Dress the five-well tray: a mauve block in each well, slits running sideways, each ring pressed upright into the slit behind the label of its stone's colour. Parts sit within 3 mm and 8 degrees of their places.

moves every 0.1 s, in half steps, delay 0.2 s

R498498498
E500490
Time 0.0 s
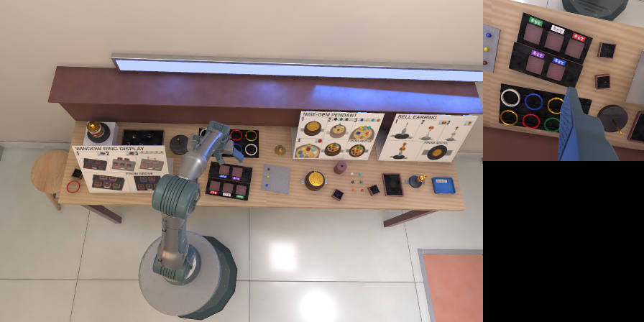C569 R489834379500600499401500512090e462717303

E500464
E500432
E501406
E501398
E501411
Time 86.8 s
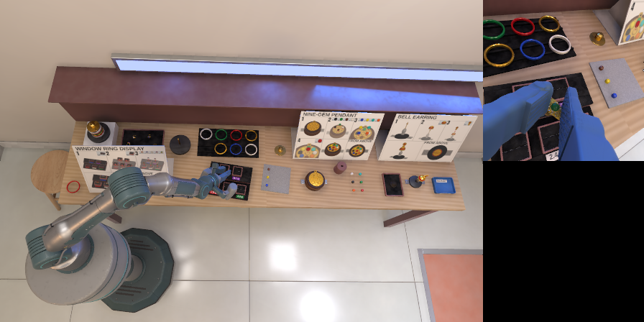C569 R500869372549569553578494438014e422744316

R557574449513510494500
R549564456513508494500
R539552465509506495500
R520528481504504496500
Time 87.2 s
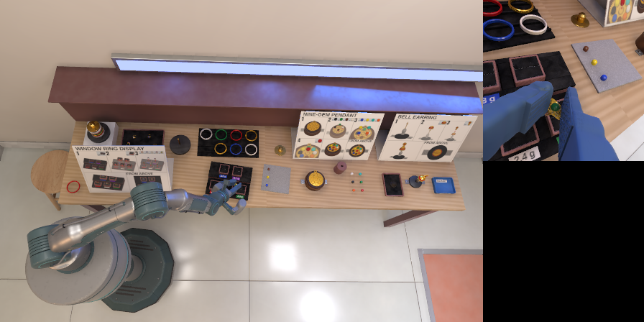C569 R514886362554563556573498432014e434762310

hold
hold
hold
hold
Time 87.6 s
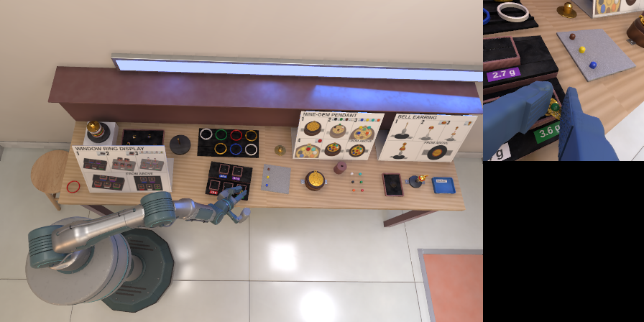C569 R519894357557559557571500430014e437772306

hold
hold
R497496500
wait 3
R497500508
R498504518
R500506525
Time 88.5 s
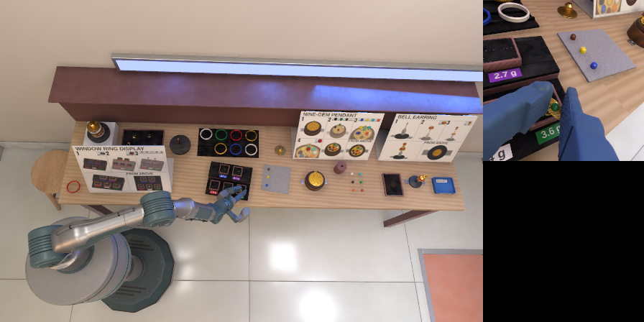C569 R519894357557559557571499430014e437772307

R500506523
R498504513
R499504504
R499504499
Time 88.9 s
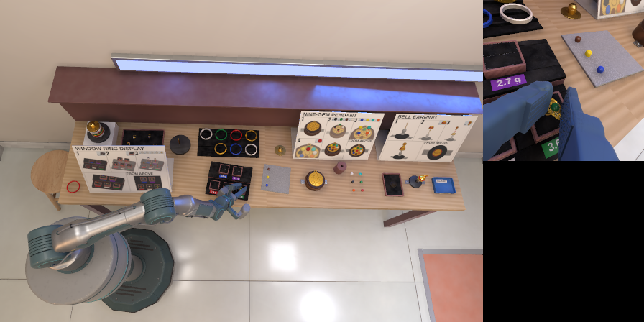C569 R519896362557559557571499430014e437774310

R497504497
hold
hold
hold
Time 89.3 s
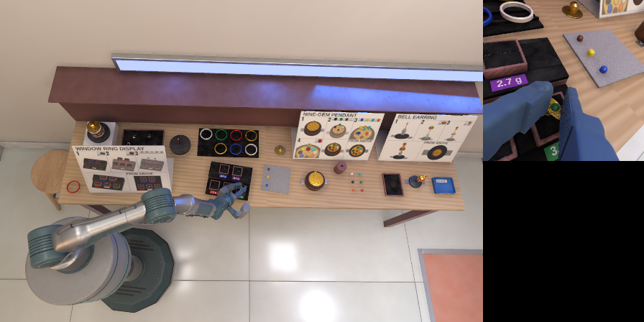C569 R519897363557559557571499430014e437776310

R499500499
R499502499
R499504499
R497504500
hold
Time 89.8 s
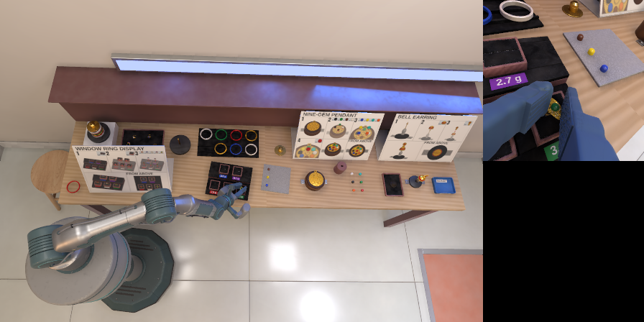C569 R520898362557559557571499430014e437777310

R497502500
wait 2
R497500500500502500510
R499498499
R500496497
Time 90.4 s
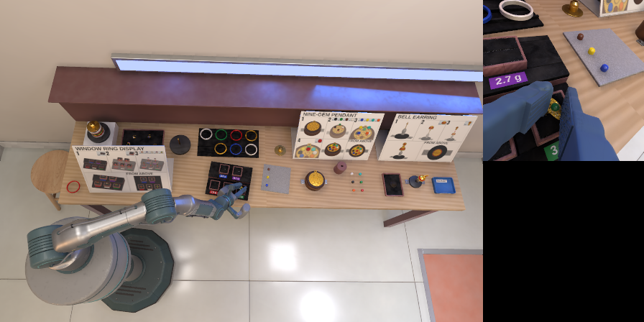C569 R520898363557559557571499430014e437777310

R501496496
hold
R499496496
hold
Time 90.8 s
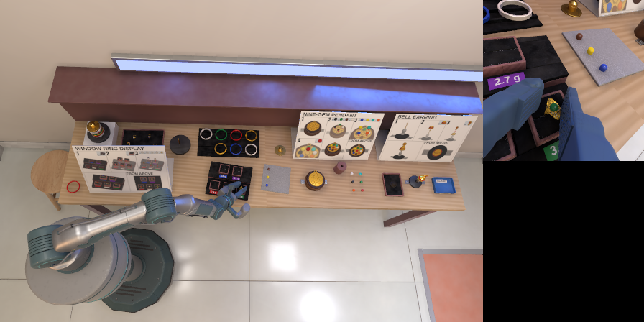C569 R520898362558559557571499429024e437777310

hold
hold
hold
R499484499
R499472499
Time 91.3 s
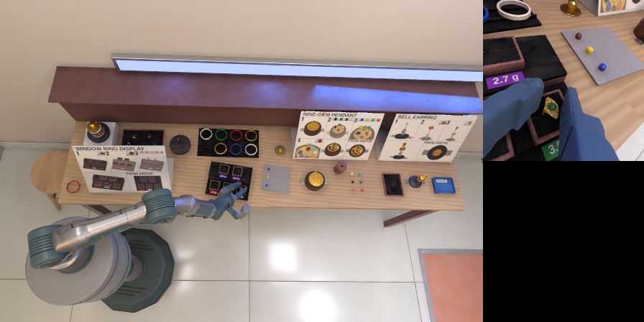C569 R520898362558559557571499429024e437777310

R499460499
R493452501500498500500
R477444517496488499500
R456440532490478496500
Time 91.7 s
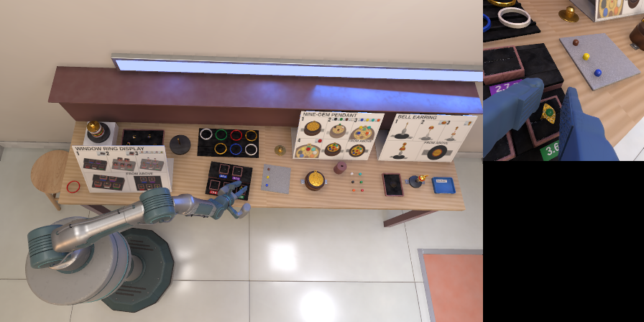C569 R520892362558559557571499429024e436773310

R438440548486468494500
R425440557484462492500
R420442561485460491500
R421442562486458489500
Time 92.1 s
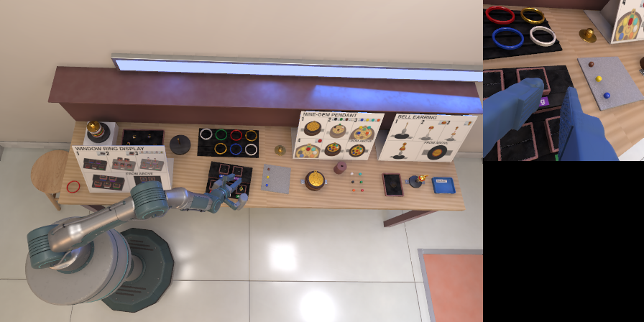C569 R510880370549561562582491443024e432760312

R420442562485458488500
R420440562487458487500
R419442560488456483500
R419444559488456482500
